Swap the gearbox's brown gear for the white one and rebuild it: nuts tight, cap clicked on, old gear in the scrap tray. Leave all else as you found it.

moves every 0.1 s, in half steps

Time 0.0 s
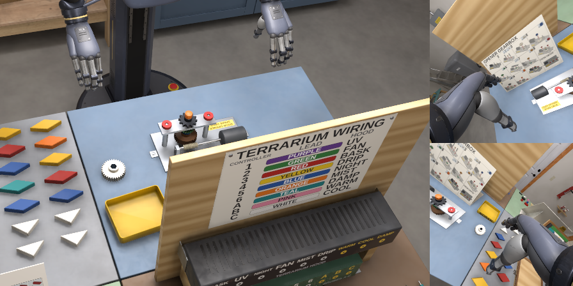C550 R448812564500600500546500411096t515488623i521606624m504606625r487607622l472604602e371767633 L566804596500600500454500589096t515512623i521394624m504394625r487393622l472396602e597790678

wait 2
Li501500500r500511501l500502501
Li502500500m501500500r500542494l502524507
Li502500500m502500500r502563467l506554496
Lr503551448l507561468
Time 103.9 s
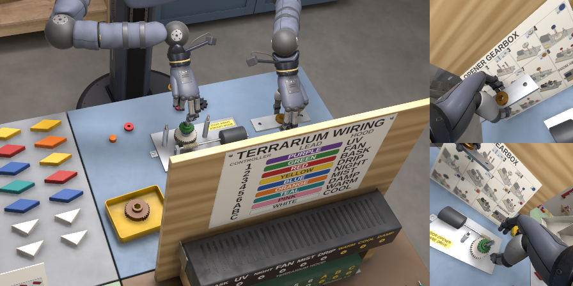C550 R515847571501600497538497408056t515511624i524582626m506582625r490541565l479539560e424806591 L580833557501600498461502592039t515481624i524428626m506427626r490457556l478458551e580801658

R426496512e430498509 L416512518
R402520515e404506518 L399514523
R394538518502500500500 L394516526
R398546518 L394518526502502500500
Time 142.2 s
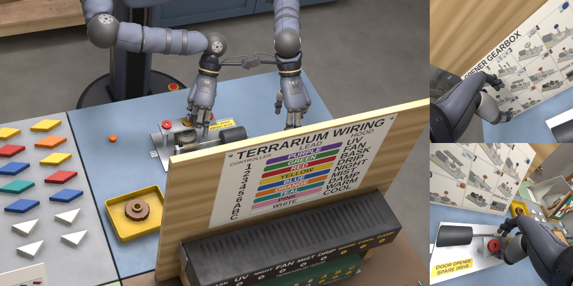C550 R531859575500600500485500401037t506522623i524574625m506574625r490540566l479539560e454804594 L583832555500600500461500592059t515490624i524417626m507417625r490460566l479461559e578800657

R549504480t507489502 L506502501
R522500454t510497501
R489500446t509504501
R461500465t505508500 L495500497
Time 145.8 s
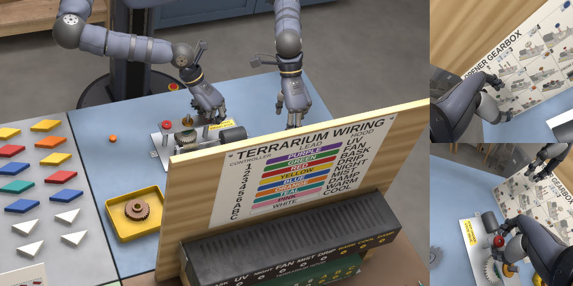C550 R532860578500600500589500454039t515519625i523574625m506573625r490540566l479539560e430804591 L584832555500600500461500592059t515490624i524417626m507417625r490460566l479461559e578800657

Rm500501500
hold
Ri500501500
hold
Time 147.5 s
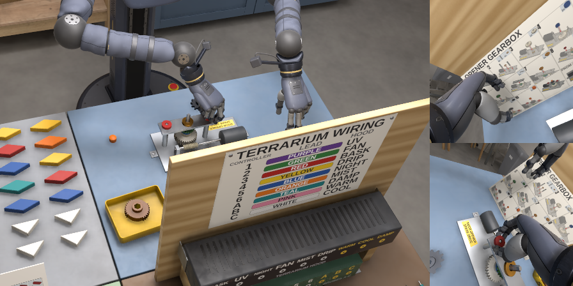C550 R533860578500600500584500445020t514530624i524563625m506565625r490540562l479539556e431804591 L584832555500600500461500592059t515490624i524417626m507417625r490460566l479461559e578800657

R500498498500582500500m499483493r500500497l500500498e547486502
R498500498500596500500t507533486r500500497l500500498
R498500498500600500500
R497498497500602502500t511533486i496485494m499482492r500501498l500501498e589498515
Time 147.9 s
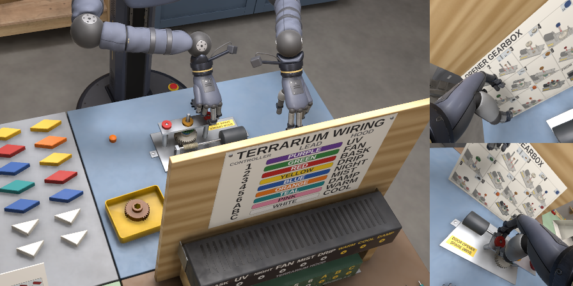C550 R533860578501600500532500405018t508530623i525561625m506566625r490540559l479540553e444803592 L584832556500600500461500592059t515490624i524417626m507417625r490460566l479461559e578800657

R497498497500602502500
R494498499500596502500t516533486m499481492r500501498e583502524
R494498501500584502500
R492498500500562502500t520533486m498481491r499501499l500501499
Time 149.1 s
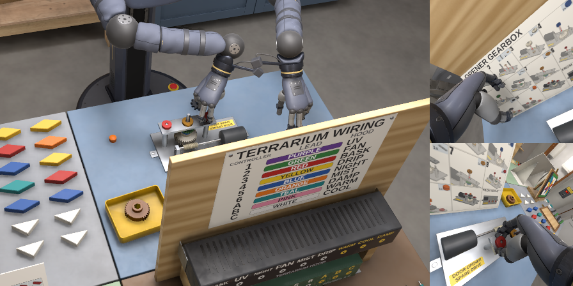C550 R534860577500600499453500412019t504529623i526560625m506568626r490542556l478542551e465805598 L584832555500600500461500592059t515490624i524417626m507417625r490460566l479461559e578800657

Rt501497500i499504500m500503500
Rt503493500i500507500m500507500r500499502l500499501
Rt506490501i500512500m500507500r500497503l500499504
Rt507493501i498511500m500503500r500499506l500499503
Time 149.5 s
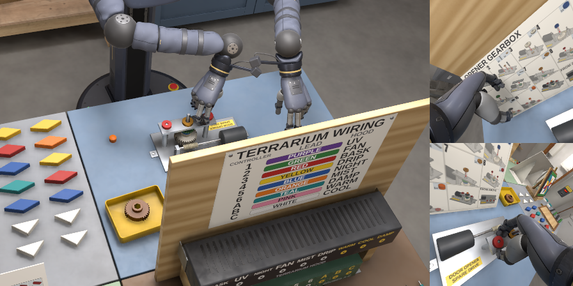C550 R532860577500600500452500412034t507522623i526569625m506574626r490541558l478541553e464805598 L583832555500600500461500592059t515490624i524417626m507417625r490460566l479461559e578800657

R503500503t506497501i498505500l501499505 L502500500
Rt504500500r500500503l501499504
R500488500t503500500r500500502l501499504
R498468500r500500502e498462502
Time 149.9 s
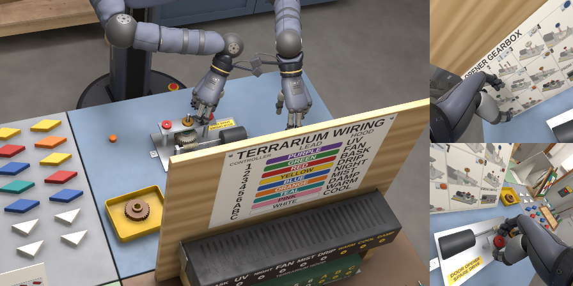C550 R533859578500600500452500412040t514519624i524574625m506574626r490540563l479539558e465805598 L584832555500600500461500592059t515490624i524417626m507417625r490460566l479461559e578800657

R494458511500496500500r500500502e494444501
R486466536500486500500r500500502l500500501e482442498
R476480564500478500500r500500502e471458494
R469492585500472500500e467468493
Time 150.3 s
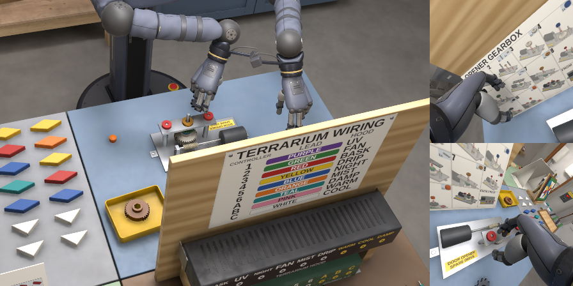C550 R531852583500600500458500409040t515519624i524574625m506574626r490540565l478539559e461794597 L584832555500600500461500592059t515490624i524417626m507417625r490460566l479461559e578800657

R464498597502468500500e470466496
R464504601502466500500e480470500
R465508603500466502500
R467512603502468502500
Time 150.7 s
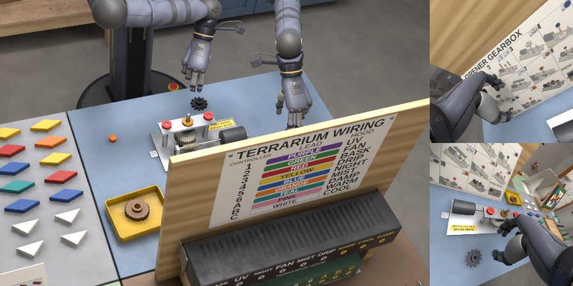C550 R522853606500600499484499401040t515519624i524574625m506574626r490540566l478539560e456788597 L584832555500600500461500592059t515490624i524417626m507417625r490460566l479461559e578800657

R470518600502468500500
R474524592502468500500
R481530578502472500500e523508507
R493536552502478500500
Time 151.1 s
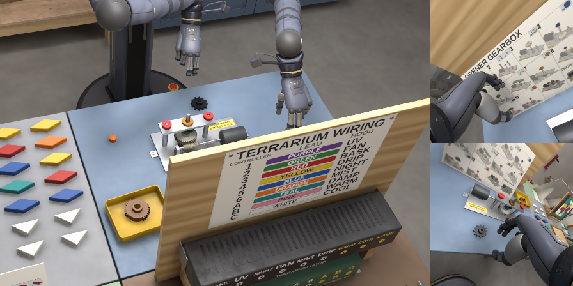C550 R516858626500600500507500400040t515519624i524574625m506574626r490540566l478539560e459790597 L584832555500600500461500592059t515490624i524417626m507417625r490460566l479461559e578800657

R508540518500480500500
R525546479500478500500
R535548450502474500500e473536484
R539544433502472500500e461532481
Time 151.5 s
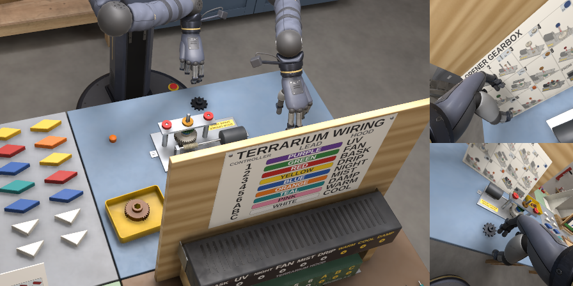C550 R521867624500600500524500403040t515519624i524574625m506574626r490540566l478539560e458795596 L584832555500600500461500592059t515490624i524417626m507417625r490460566l479461559e578800657

R535540432500474500500e468520487
R526532448498480498500
R515522469498486498500
R505510485
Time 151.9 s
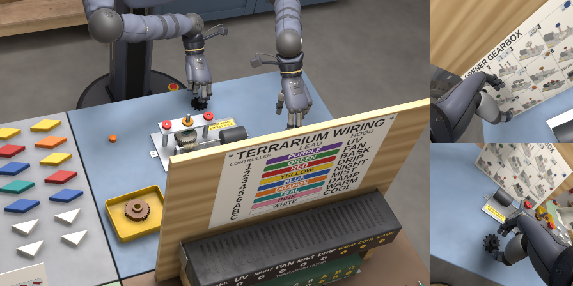C550 R527875613500600500539500408040t515519624i524574625m506574626r490540566l478539560e453799594 L584832555500600500461500592059t515490624i524417626m507417625r490460566l479461559e578800657

hold
hold
R500500500
Rt500501500m500499499
Rt501509499i499496500m500495499r500500499l501500499
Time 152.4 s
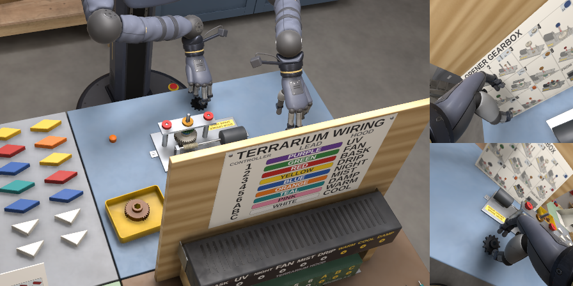C550 R527875612500600500539500408040t515519624i524574625m506574625r490540566l478539560e453799594 L584832555500600500461500592059t515490624i524417626m507417625r490460566l479461559e578800657

Rt500502500i500498500m500497500r500501500l501500500
Rt500507499i500497499m500497499
Rt501518495i499491498m500491497r500501498l500500498
Rt500502500i500499500m500498500r500499500l499500500
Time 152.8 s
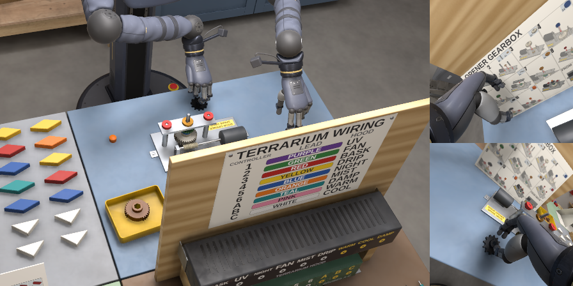C550 R527875612500600500539500408018t516534622i523567624m506566623r490541565l479539558e453799594 L584832555500600500461500592059t515490624i524417626m507417625r490460566l479461559e578800657

Rt501510498i499494500m500494499r500500498l500500499
Rt499489503i501504501m500505502r500500502l500500501
R500506500r500500501
R502522500i501504501
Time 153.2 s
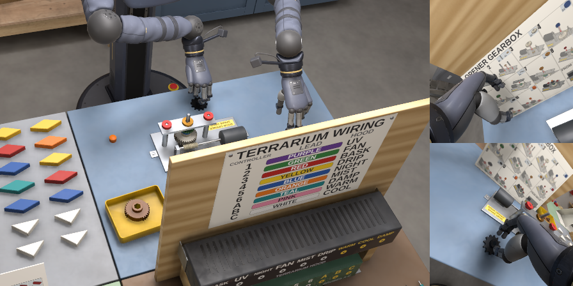C550 R527876612500600500539500408028t515526624i524569625m506569625r490540566l478539559e453799594 L584832555500600500461500592059t515490624i524417626m507417625r490460566l479461559e578800657

R500532500
R500532500
R500522500
R500510502
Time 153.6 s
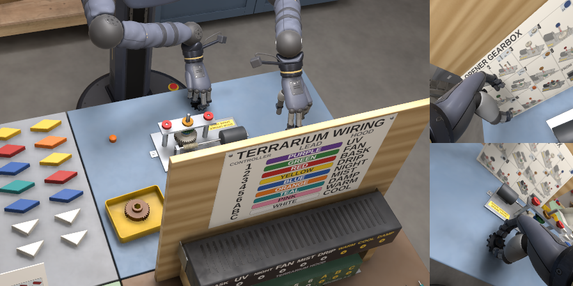C550 R527882612500600500539500408031t515524624i524570626m506570625r490540566l478539559e454804594 L584832555500600500461500592059t515490624i524417626m507417625r490460566l479461559e578800657

hold
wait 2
Rt500506500i500494500m500495500
hold
Ri500494500m500495500
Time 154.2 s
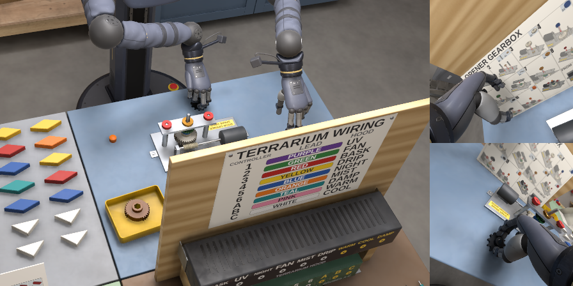C550 R527882612500600500539500408023t515528624i524566626m506567625r490540566l478539559e454804594 L584832555500600500461500592059t515490624i524417626m507417625r490460566l479461559e578800657

Rt500505500i500494500m500495500
Ri500494500m500495500
Rt500499500i500494500m500495500
Rt500503499i499498499m500499499
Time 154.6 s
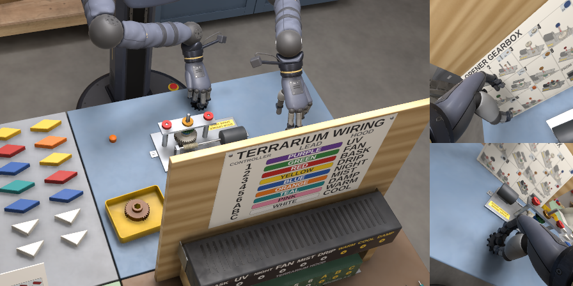C550 R527882612500600500539500408017t515529625i524561626m506562626r490540566l478539559e454804594 L584832555500600500461500592059t515490624i524417626m507417625r490460566l479461559e578800657

Rt501508498i499497499m500498499r500500499l501500499
Rt502514496i499496498m500497498r500500497l501500497
Rt502514496i499495498m500496498
R500496500t501511497r500500497
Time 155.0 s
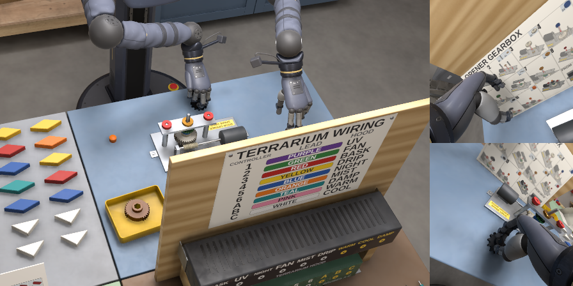C550 R527882612500600500539500408015t515531624i524561626m506562625r490540563l479539557e454804594 L584832555500600500461500592059t515490624i524417626m507417625r490460566l479461559e578800657

R500484500t501508498i499495499m500497499r500500497l501500498
R500460492l501501498e492470500
R496432479r500500497l500501498e474450496
R490412461t501509498m500496498r500500497l500500498e460444497
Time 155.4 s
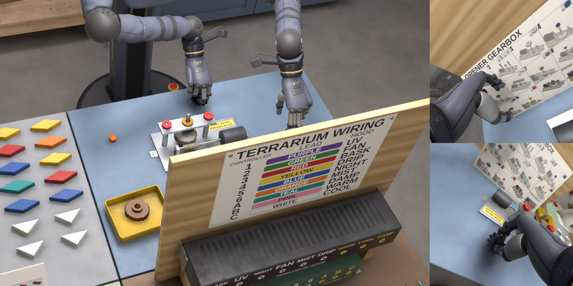C550 R526871609500600500539500408016t515531624i524561626m507562625r490540560l479540554e451798594 L584832555500600500461500592059t515490624i524417626m507417625r490460566l479461559e578800657

R486408444t501510498i499494498m499495498l500500498e444446496
R482414431502502500500t501511497r500501498l500501498e441452499
R482420422r500501498
R482426416m500495498l500501499
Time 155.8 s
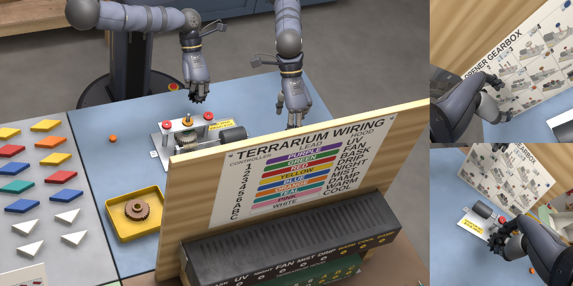C550 R523855596500600500538500408015t515531624i524560626m506562625r490541558l479541552e439788593 L584832555500600500461500592059t515490624i524417626m507417625r490460566l479461559e578800657

R480434412i499494498r500501499l500501499
R478446413
R479464418498502500500
R486486433r499501499e477496501
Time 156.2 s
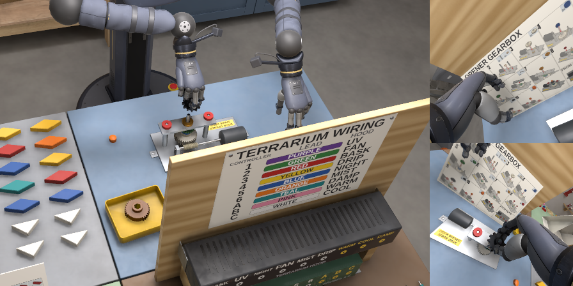C550 R519844577500600500538500407015t515531624i524560626m506562625r490541557l478542551e429785593 L584832555500600500461500592059t515490624i524417626m507417625r490460566l479461559e578800657

R491512459
R494522480
R497516493
hold
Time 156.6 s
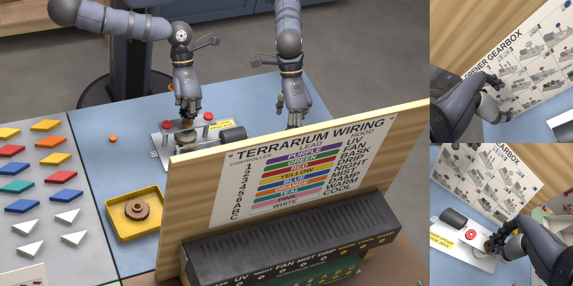C550 R517847571500600500537500407014t515532624i524559625m506562625r490542556l478542551e427787593 L584832555500600500461500592059t515490624i524417626m507417625r490460566l479461559e578800657

hold
hold
hold
R503502503500516500500
R505504505500530500500
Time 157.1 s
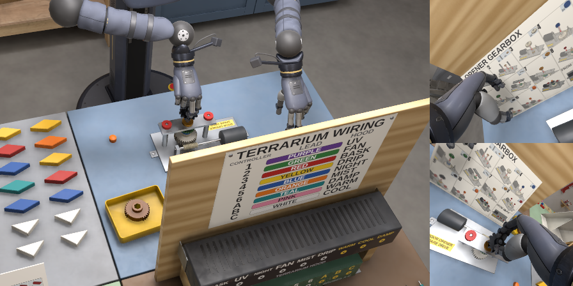C550 R518847571500600500530500405014t515532624i524559625m506562625r490542556l478542551e429787593 L584832555500600500461500592059t515490624i524417626m507417625r490460566l479461559e578800657

R503506503500524500500
R502506502
R498512500
R498516502
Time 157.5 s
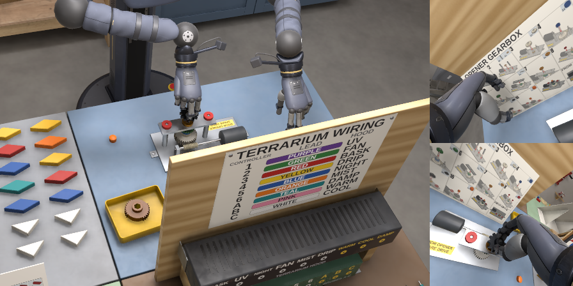C550 R518850571500600500523500403014t515532624i524559625m506562625r490542556l478542551e432787593 L584832555500600500461500592059t515490624i524417626m507417625r490460566l479461559e578800657

hold
R502502500
hold
hold
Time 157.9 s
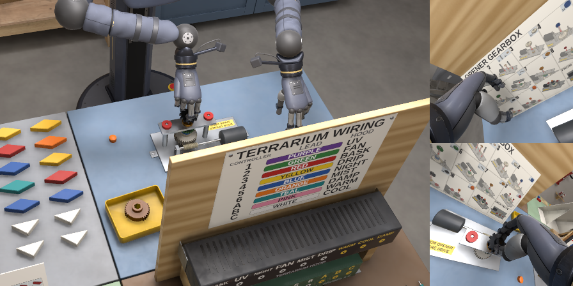C550 R518850571500600500523500403014t515532624i524559625m506562625r490542556l478542551e432788593 L584832555500600500461500592059t515490624i524417626m507417625r490460566l479461559e578800657

R500512500
R500524500
R500526500
R500522502
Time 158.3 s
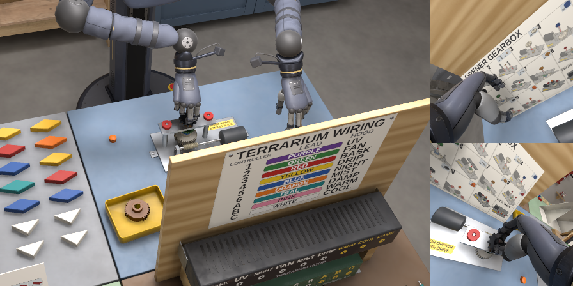C550 R518855571500600500523500403013t515532624i524559625m506562625r490542556l478542551e432790592 L584832555500600500461500592059t515490624i524417626m507417625r490460566l479461559e578800657

R500512502e502500500
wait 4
R500500500t500510498m500494498r500501500
hold
hold
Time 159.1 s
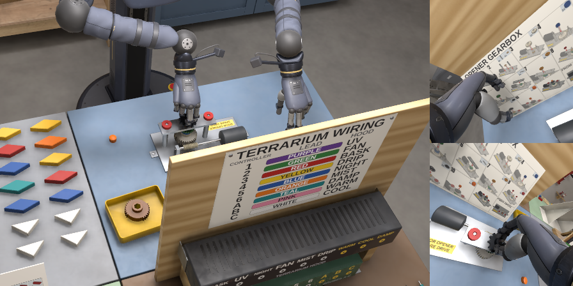C550 R518856571500600500523500403013t515532624i524559625m506562625r490543556l478542551e433790592 L584832555500600500461500592059t515490624i524417626m507417625r490460566l479461559e578800657

Rt500509497i499496499
R500502500t500504499i499498500m500497499
Rt500499500i500501500m500500499
Rt500498500i500502500m500502500
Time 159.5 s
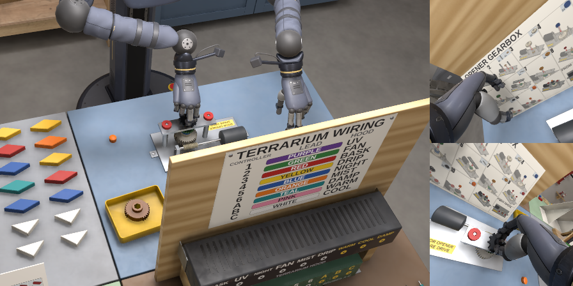C550 R518856571500600500523500403015t514531625i524559626m506563625r490543556l478542551e433790592 L584832555500600500461500592059t515490624i524417626m507417625r490460566l479461559e578800657

Rt500497500i500503500m500503500
Rt500496500i500504500m500504500
Rt500492500i500510500m500507500r500499502l500499502
Rt501491500i500511500m500505500r500497504l501498503
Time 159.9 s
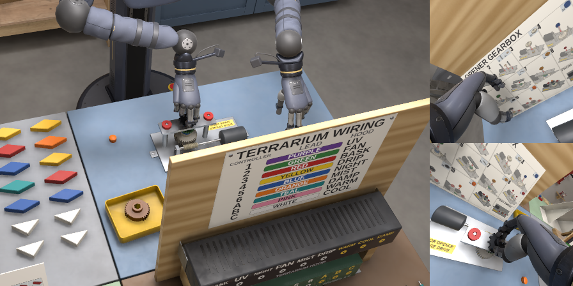C550 R518856571500600500523500403027t514526624i524566625m506569625r490542557l478541552e433790592 L584832555500600500461500592059t515490624i524417626m507417625r490460566l479461559e578800657

Rt501492500i500510499r500498506l501498506
Rt501496500i500506500r500500504l500500504
Rt500501500i500502500r500500503l500500503
R500480500i500498500r500500502l500500502
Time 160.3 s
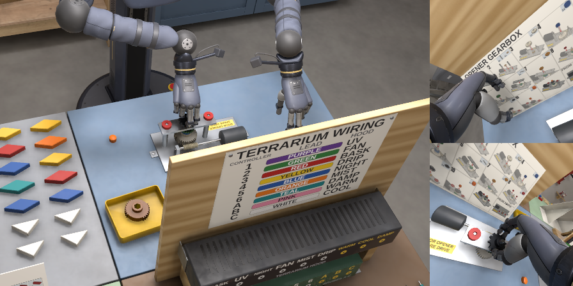C550 R518856571500600500523500403036t515521624i524574625m506570625r490541563l478540557e433791592 L584832555500600500461500592059t515490624i524417626m507417625r490460566l479461559e578800657

R500450500i500497500r500500502
R492440500500498500500t500501500i500497500r500500502
R478452499t500501500r500500502l500500501
R452476496500496500500e448486505
